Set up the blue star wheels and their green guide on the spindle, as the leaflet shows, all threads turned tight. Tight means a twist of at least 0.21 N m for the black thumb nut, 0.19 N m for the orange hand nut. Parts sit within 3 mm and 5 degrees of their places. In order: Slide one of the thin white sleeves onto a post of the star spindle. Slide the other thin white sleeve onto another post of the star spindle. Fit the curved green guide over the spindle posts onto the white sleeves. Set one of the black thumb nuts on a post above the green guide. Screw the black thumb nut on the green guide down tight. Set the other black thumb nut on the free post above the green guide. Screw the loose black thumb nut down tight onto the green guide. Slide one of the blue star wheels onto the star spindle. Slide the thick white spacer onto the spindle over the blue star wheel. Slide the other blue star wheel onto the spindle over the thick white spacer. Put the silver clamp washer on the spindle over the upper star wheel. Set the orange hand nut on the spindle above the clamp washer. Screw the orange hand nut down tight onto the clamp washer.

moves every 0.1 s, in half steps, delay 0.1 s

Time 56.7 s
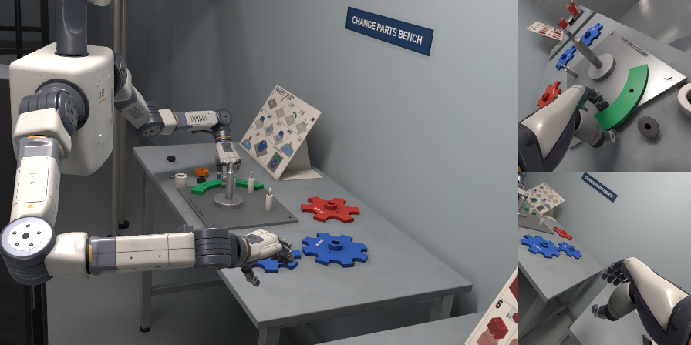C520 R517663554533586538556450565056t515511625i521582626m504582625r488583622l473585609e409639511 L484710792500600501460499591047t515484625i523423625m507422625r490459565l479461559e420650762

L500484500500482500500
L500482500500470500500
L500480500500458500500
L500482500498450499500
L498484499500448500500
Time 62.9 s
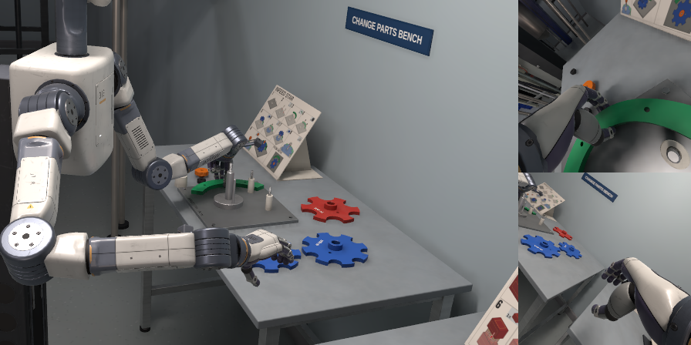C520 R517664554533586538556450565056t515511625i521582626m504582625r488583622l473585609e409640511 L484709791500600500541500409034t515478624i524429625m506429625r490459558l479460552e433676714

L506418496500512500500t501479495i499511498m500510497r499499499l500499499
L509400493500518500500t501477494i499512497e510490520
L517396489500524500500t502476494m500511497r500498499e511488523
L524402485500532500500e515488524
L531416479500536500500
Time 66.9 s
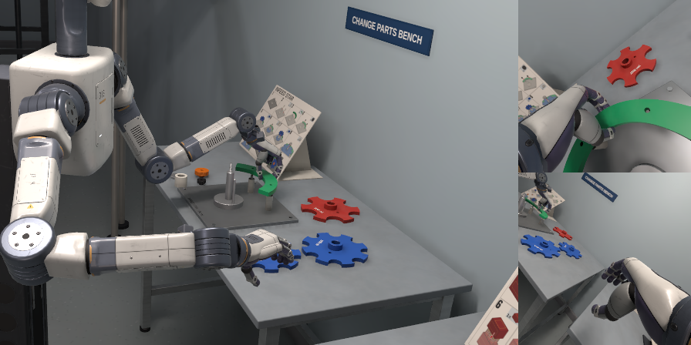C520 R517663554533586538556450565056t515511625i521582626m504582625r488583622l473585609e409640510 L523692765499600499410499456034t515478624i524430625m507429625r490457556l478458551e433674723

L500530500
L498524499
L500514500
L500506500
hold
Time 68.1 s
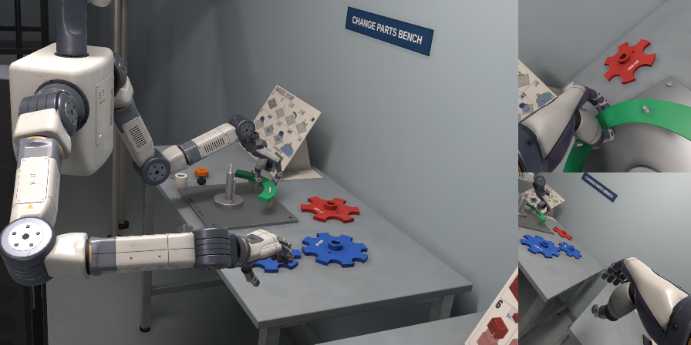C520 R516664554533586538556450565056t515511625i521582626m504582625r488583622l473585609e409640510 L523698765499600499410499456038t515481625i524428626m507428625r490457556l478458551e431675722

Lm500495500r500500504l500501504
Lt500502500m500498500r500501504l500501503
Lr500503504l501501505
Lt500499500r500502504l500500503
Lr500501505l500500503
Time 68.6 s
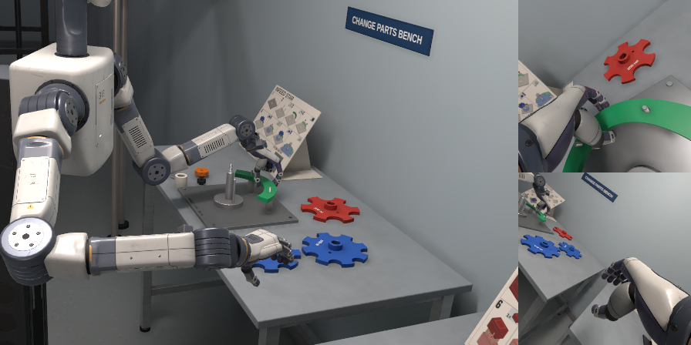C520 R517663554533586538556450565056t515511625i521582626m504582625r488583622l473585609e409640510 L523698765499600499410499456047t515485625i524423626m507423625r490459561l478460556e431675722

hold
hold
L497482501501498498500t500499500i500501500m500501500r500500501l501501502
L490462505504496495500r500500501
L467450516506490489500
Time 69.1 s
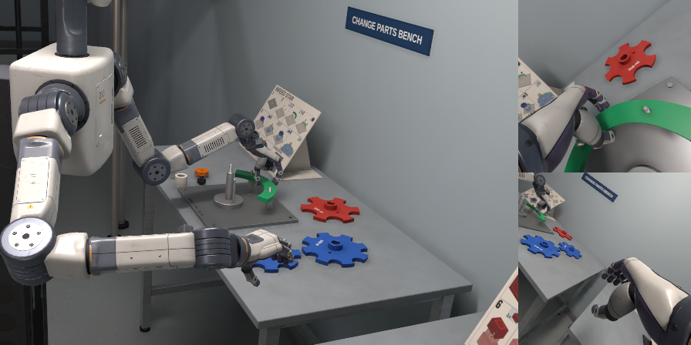C520 R517663554533586538556450565056t515511625i521582626m504582625r488583622l473585609e409640510 L522695765500600499410500456046t515484625i524423626m507423625r490460566l478460559e431675722

L441450528507484486500
L419460540510480484500
L405472548509478486500
L399486552508478490500
L399496552506478494500
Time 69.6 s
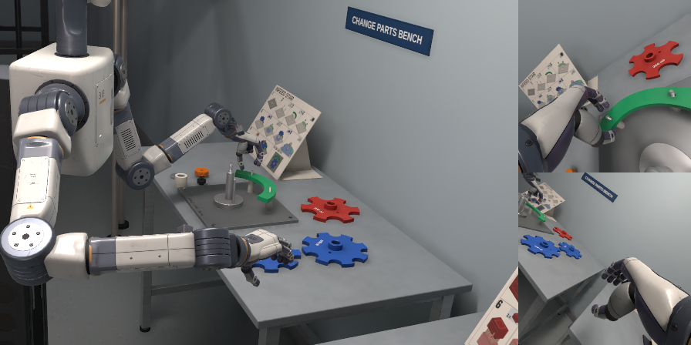C520 R516663554533586538556450565056t515511625i521582626m504582625r488583622l473585609e409640510 L504685775512599508419514442045t515483625i524423626m507424625r490460566l479461560e419679721

L399508552503478499500
L401516555497478503500
L403524555493478508500
L408534553490480511500
L418546548487480513500
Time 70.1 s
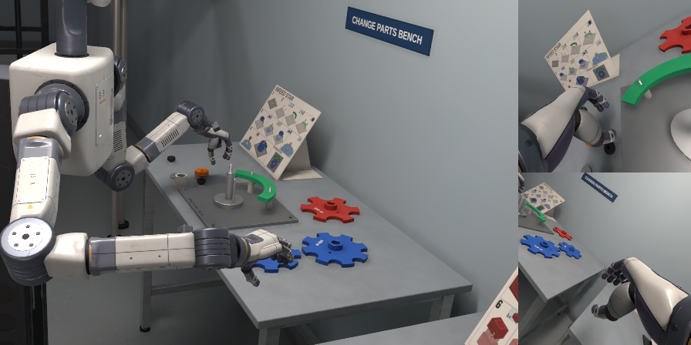C520 R516663554533586538556450565056t515511625i521582626m504582625r488583622l473585609e409640510 L478688789509599509432512428045t515483625i524423626m507424625r490460566l479461560e403681719

L433556540487482513500
L455554525490486509500
L478542514494492506500
L492524504497496503500
L499510502499498502500
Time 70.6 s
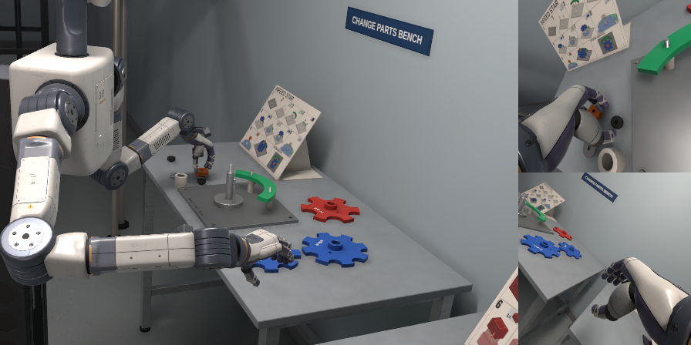C520 R517663554533586538556450565056t515511625i521582626m504582625r488583622l473585609e409640510 L465701796501600500441500419045t515483625i524423626m507424625r490460566l479461560e398681720

hold
hold
hold
L500516500
L500534500
L498544499
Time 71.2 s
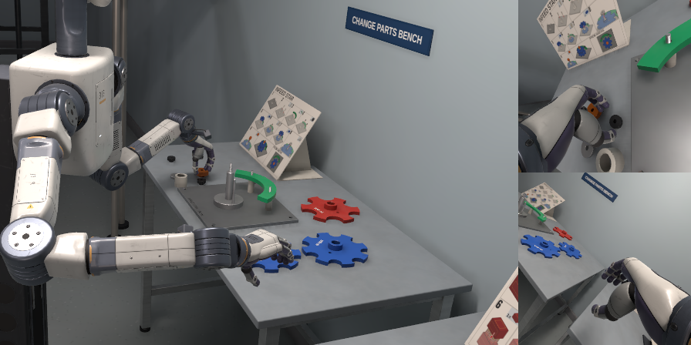C520 R517663554533586538556450565056t515511625i521582626m504582625r488583622l473585609e409640510 L465705796500600500441500419045t515483625i524423626m507424625r490460566l479461560e398681719

L500542500
L500536500
L500526500
L500514500
hold
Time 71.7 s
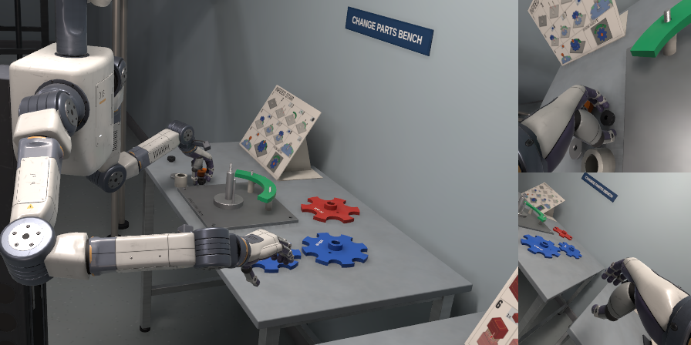C520 R517663554533586538556450565056t515511625i521582626m504582625r488583622l473585609e409640510 L465712796500600500441500419045t515483625i524423626m507424625r490460566l479461560e397682717

hold
Lt500494500i500507500m500506500
Lt500488500i500512500m500512500
Lt500496500i500502500m500502500
Lt501484496i499507498m499507498r500500498l500500498
Lt500498499i500503499m500502499r500500499l501500500
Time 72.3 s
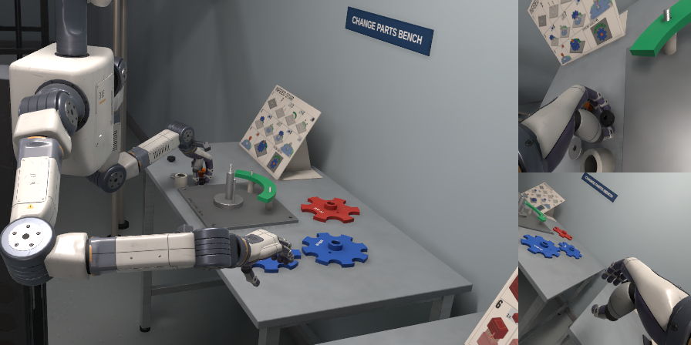C520 R517663554533586538556450565056t515511625i521582626m504582625r488583622l473585609e409640510 L465713796500600500441500419030t515475625i524431626m507430625r490460566l479461560e397682717

Lt501486496i499510498m500509498r500500498l500500499
Lt503475491i498516496m500514495r500500497l500500498
Lt504465485i497519494m499517493l500500497
Lt504467487i498517495m499515494r500500497
Lt504470489m499513495r500500497l501499498
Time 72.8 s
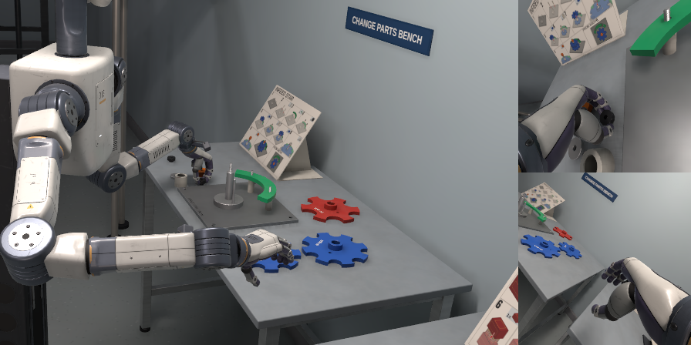C520 R517663554533586538556450565056t515511625i521582626m504582625r488583622l473585609e409640510 L465713796500600500441500419022t515472623i524434625m507435624r490460563l479461557e397682717

Lt503473490i498516495m499512495l501499498
Lt503477492i498513496m499510496r500500497l501499498
Lt502482494i498511497m500508497l500500498
L500498500t502486496i498509497m500506498r500499497l500500498
L501488498t502488497i498508498m500505499l500500498e495496509
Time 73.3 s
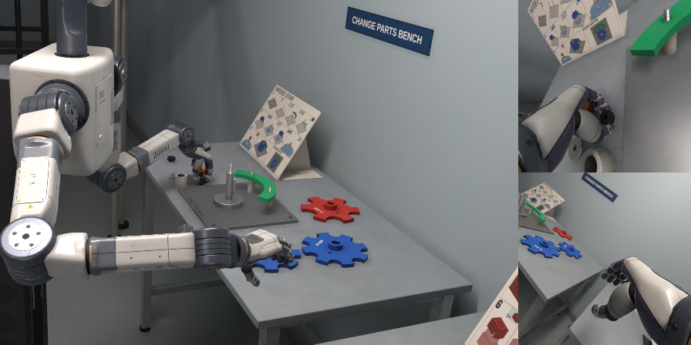C520 R517663554533586538556450565056t515511625i521582626m504582625r488583622l473585609e409640510 L465712796500600500441500419023t515472624i524434625m506434625r490460558l479460553e397682717

L506474496t502489497i499507498m500504499l500499498e488494517
L520458484t501487496r499499499e493494521
L536446470t501485496i499508498m500505498e512496515
L552438453t501483495i498510497m500507497r500498499l500499500
L566434443t502481495i498511497m500508497
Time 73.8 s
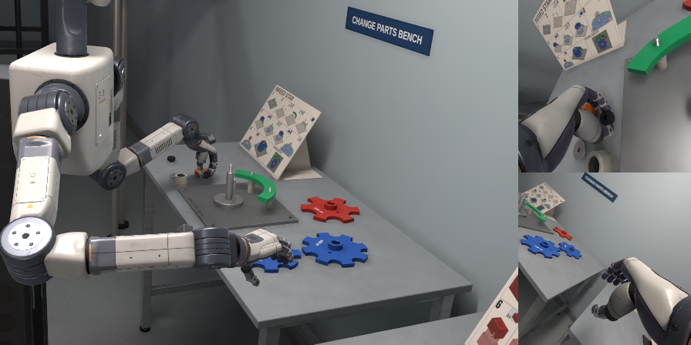C520 R516663554533586538556450565056t515511625i521582626m504582625r488583622l473585609e409639510 L470703792500600500441500419023t515472624i524433625m506434625r490458556l478459551e397681720

L572436438r500499499
L575438437t502481494
L575444435
L575448435t502483495
L579452432
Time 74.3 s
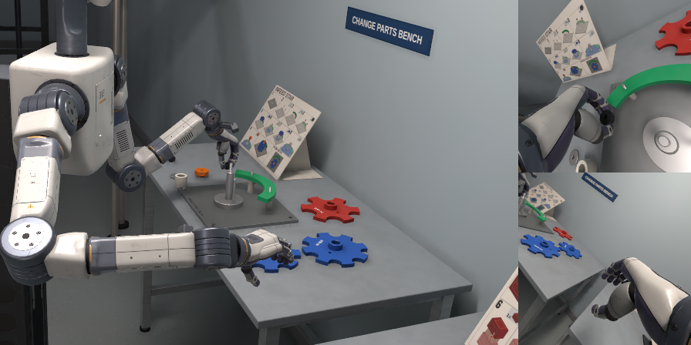C520 R517663554533586538556450565056t515511625i521582626m504582625r488583622l473585609e409639510 L489687775500600500441501419023t515472624i524433625m506434625r490457556l478458551e412681719

L579454430498500499500
L582460429t502485496i499510498m500507498
L584466429m500506498e561482496
L584480428501500498500e552480503
L579494432t501486496i499509497e548482491
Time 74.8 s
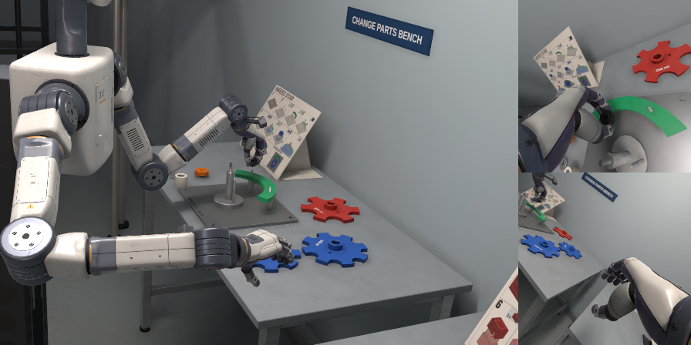C520 R517664554533586538556450565056t515511625i521582626m504582625r488583622l473585609e409639510 L511677757501600500441500419023t515472624i524434626m506434625r490457556l478458551e430677716

L567516441t501487496m500505498e535488485
L552532454t501488497i499508498e515494501
L530544474e495502507
L515546488t502485496i498508498m500506498e487506500
L505534498
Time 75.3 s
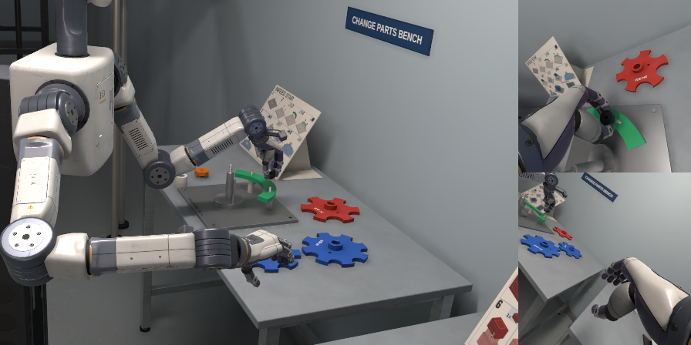C520 R517664554533586538556450565056t515511625i521582626m504582625r488583622l473585609e409640510 L524683745501600500442501419023t515472624i524434626m506434625r490457556l478458551e437674715

L501518498
L500508500m500505498
hold
hold
hold
L497506501499500497500
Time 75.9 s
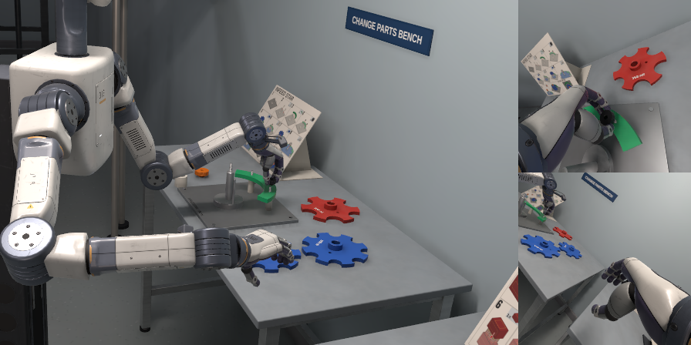C520 R517664554533586538556450565056t515511625i521582626m504582625r488583622l473585609e409640510 L525687745501600500442501419023t515472624i524434626m506434625r490457556l478458551e435675714

L497512501
L498512499
L500508500
L500508500
L500508500
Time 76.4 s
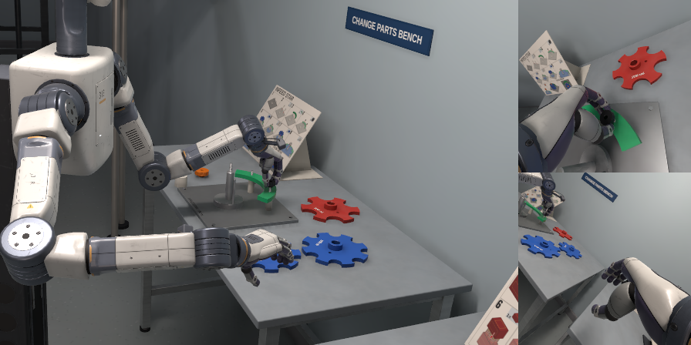C520 R517663554533586538556450565056t515511625i521582626m504582625r488583622l473585609e409640510 L524689745502600499442501419023t515472624i524434626m506434625r490457556l478458551e434676714

L500510500
L500512500
L500514500
L500512500
hold
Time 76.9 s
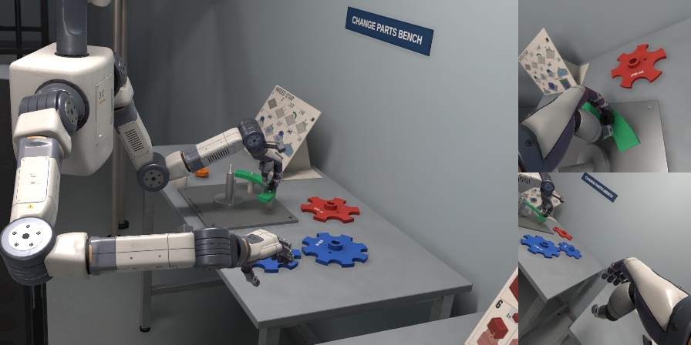C520 R517663554533586538556450565056t515511625i521582626m504582625r488583622l473585609e409640510 L524692745502600499442501419023t515472624i524434626m506434625r490457556l478458551e433676714

hold
L500504500500516500500
L500504500500532500500i499509497m500506498
L498504499499540502500
L500504500499542502500t501484495i499510497
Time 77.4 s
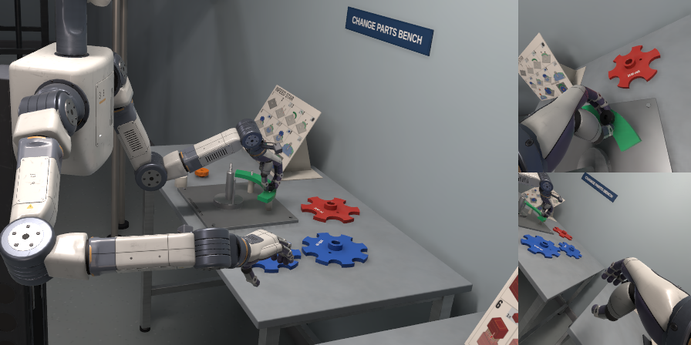C520 R516664554533586538556450565056t515511625i521582626m504582625r488583622l473585609e409640511 L524692745503600500433502426023t515472624i524434625m506434625r490457556l478458551e431677716

L500504500500542500500t501483495m500507498
L498504499498538499500t501487496i499508498m500505498
L498504499498524499500t500496499i499503499m500502499
Lt500501500i500499500m500499500
Lt500503500i500497500m500497500
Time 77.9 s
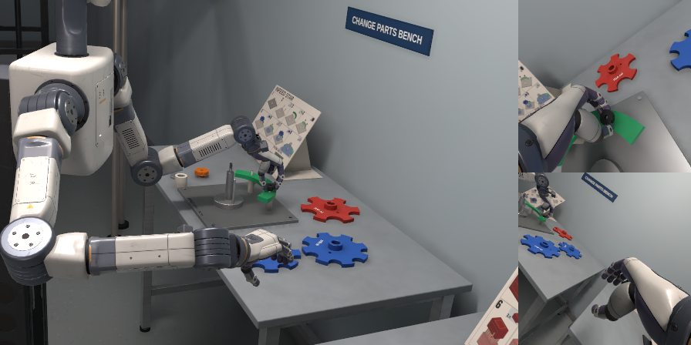C520 R516663554533586538556450565056t515511625i521582626m504582625r488583622l473585609e409640510 L524692745502600499413501450024t516472624i524433625m506434624r490457556l478458551e426676723

Lt500505500i500495500m500495500
L501502498t500508500i500493500m500493500r500502504l501502502
Lt500506501i500495500m500494501r500501504l500501503
Li500498500m500497501r500502507l501502505
L501498496l500501504
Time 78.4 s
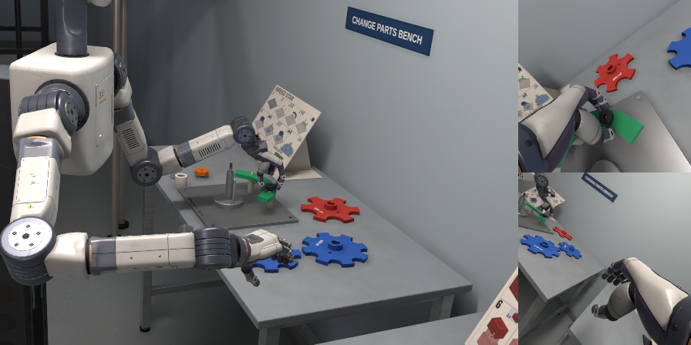C520 R517664554533586538556450565056t515511625i521582626m504582625r488583622l473585609e409640510 L524693745502600498413501451039t516480624i524425625m506426625r490459559l478459553e426676723

L502494482501502503500r500500504l500500502
L501492466503500503500r500500502l500500502
L495494458503498503500r500500502
L485498457r500500502l500500502
L471500469500496500500m500504499
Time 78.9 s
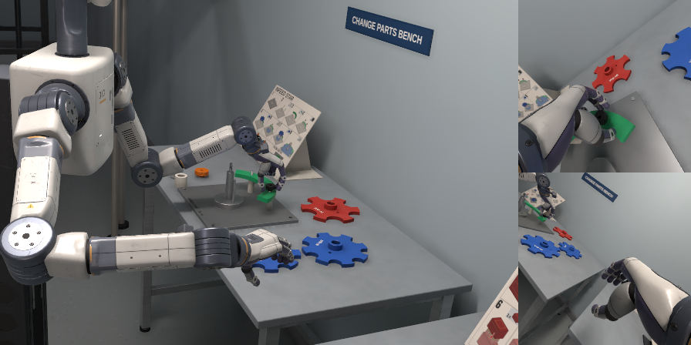C520 R517664554533586538556450565056t515511625i521582626m504582625r488583622l473585609e409639510 L524692739501600500413500451042t516481625i524425625m506422626r490460564l478460558e427677721

L458502486500494500500m500506498r500500501l500500501
L452502511m499507498
L454502535499494502500m498507498
L466502554l501501501
L482506557499494502500m498500501
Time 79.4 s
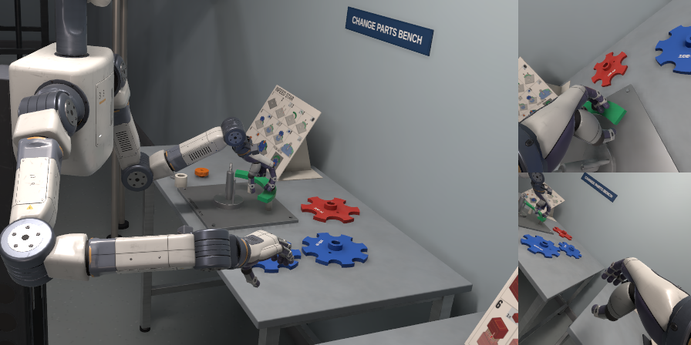C520 R516664554533586538556449565056t515511625i521582626m504582625r488583622l473585609e409639510 L515691737501600500415501448039t516481625i524425625m507429624r490460566l478460559e420679720

L506504551m500498501
L519504543502494501500i500494501m500497501
L519504526i500492502
L511502510500498500500i500491501
Li500495500
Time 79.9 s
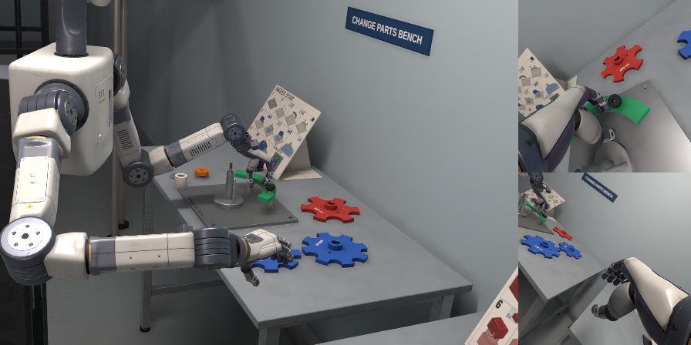C520 R516663554533586538556450565056t515511625i521582626m504582625r488583622l473585609e409640511 L515692748501600500417501445039t516481625i523427625m506427625r490460566l479461560e420678724

Li500500499
L498500499t499500500i500502500
Li500503500
L511502498
L529500495500498500500
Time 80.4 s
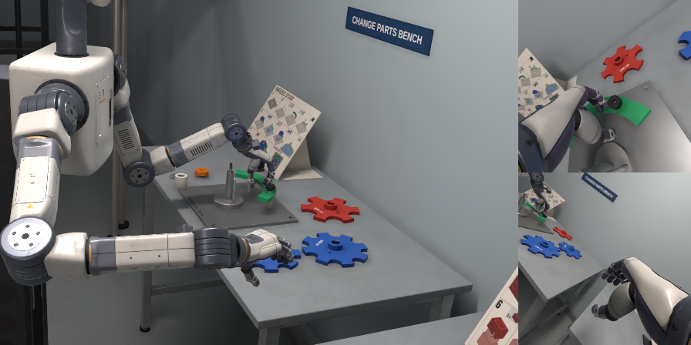C520 R516663554533586538556450565056t515511625i521582626m504582625r488583622l473585609e409639510 L516692748501600500417501445041t515481625i523425625m506426625r490460566l479461560e420678724

L541500485500496500500
L543500466500496500500i501500500
L533500452500496500500
L516500446500496500500
L498500451500496500500m501501500
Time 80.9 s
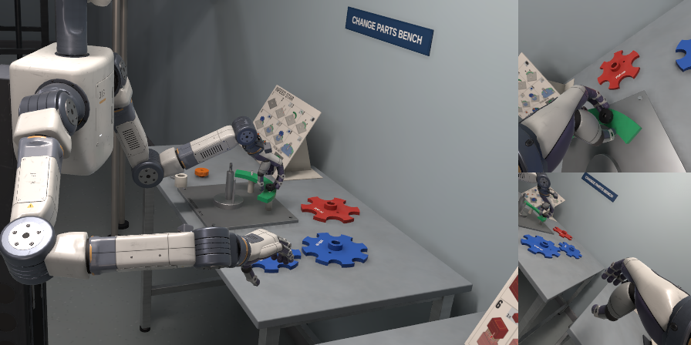C520 R517664554533586538556450565056t515511625i521582626m504582625r488583622l473585609e409639510 L524692743500600500419500442041t515481625i524426625m506425625r490460566l479461560e428676720

L480500461500496500500
L463500479500496500500m501506499
L451502500499496502500m500507499e460510505
L450502523499494502500m498508498
L457502544m498505499
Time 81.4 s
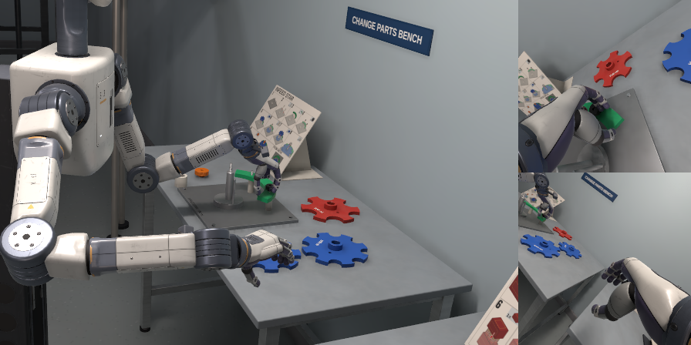C520 R517664554533586538556450565056t515511625i521582626m504582625r488583622l473585609e409639510 L520692734501600500420501440041t515481625i524426625m509424626r490460566l479461560e424679716

L473504554500494500500m498500500
L494504555500494500500m499498501
L514504545499494502500i500494501m500497501
L532504530499494502500i500492501
L545504511500494500500i501491501m500498500
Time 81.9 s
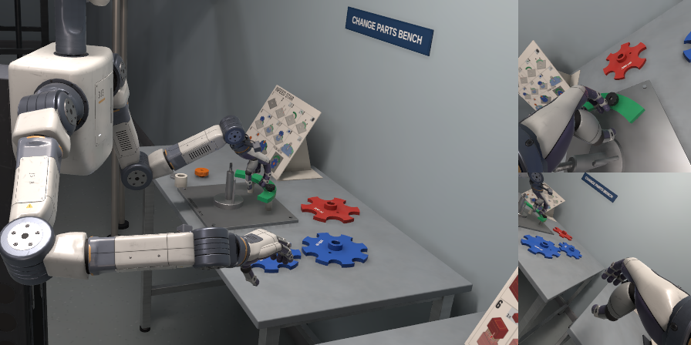C520 R516663554533586538556450565056t515511625i521582626m504582625r488583622l473585609e409639511 L514692745501600500423500436036t515481625i523432624m506428625r490460566l479461560e421678720

L550502490500496500500i501491501
L547500468500496500500
L535498455i501499500
L516498453500496500500i500503500
L497500454500496500500i500504500
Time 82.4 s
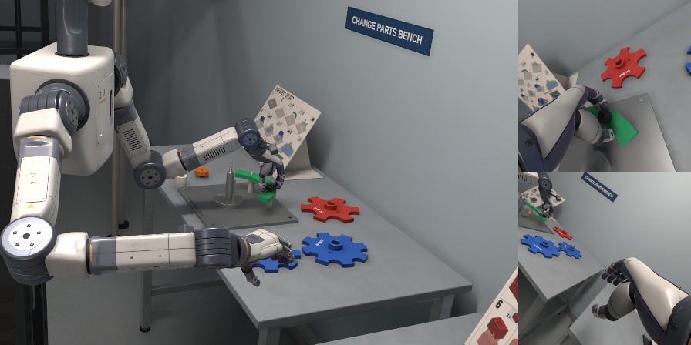C520 R517664554533586538556450565056t515511625i521582626m504582625r488583622l473585609e409639510 L525692742500600500426500433043t515481625i524422626m506424625r490460566l479461560e430676717

L477502462500496500500
L461502478500496500500m500507499e466512499
L451502500500494500500m499508499e460510518
L447502524m498509499
L455502544499494502500
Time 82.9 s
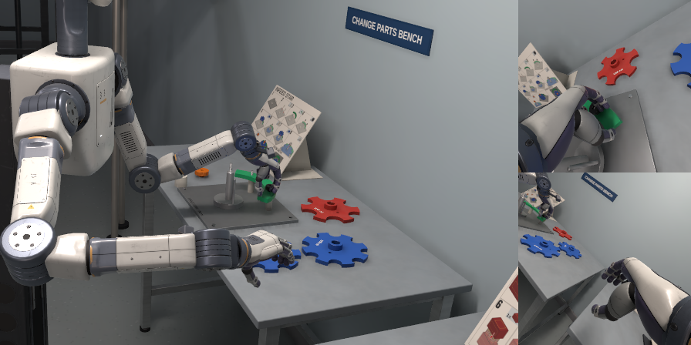C520 R517664554533586538557450565056t515511625i521582626m504582625r488583622l473585609e409639510 L520692733501600500428501431040t515481625i524426626m508426625r490460566l479461560e426678715

L471504553499494502500
L492504552499494502500m500498501
L514504545499494502500i500494500m500496500
L534504529500494500500i500492500
L547502510500496500500i501491501m500498500
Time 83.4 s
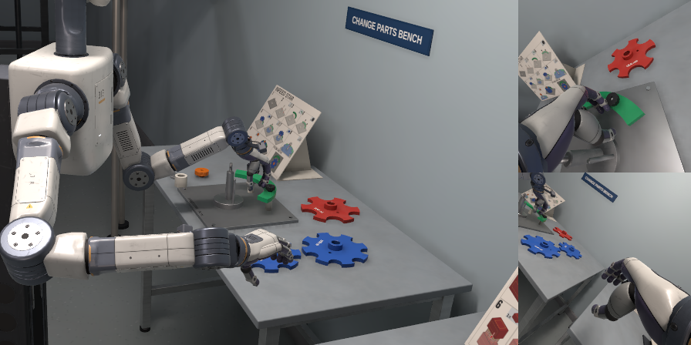C520 R516663554533586538556450565056t515511625i521582626m504582625r488583622l473585609e409640511 L514692745500600500431500427036t515481625i523431625m506428625r490460566l479461560e422678719

L550500490500496500500i501492501
L549500468500496500500
L536500457502496501500i500501500
L516500453502496501500i500503500e515498486
L496500456500496500500i500504500e496504494
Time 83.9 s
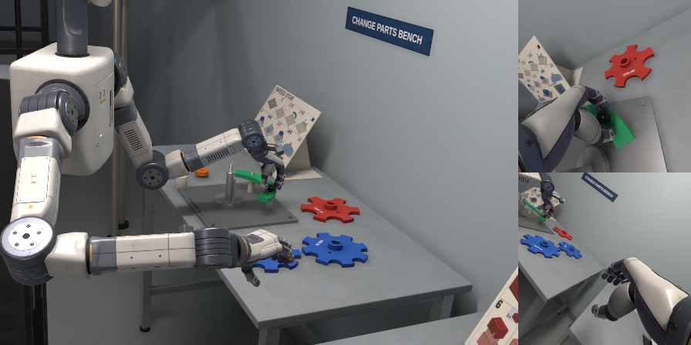C520 R517664554533586538556450565056t515511625i521582626m504582625r488583622l473585609e409639510 L526693741500600500434500425043t515481625i524422626m506423626r490460566l479461560e433676716

L476500466498496499500m500505499e481510493
L460500482498496499500m500507499e468514493
L448502499500494500500e460514501
L446502522m498506499
L453502543499494502500e466508507
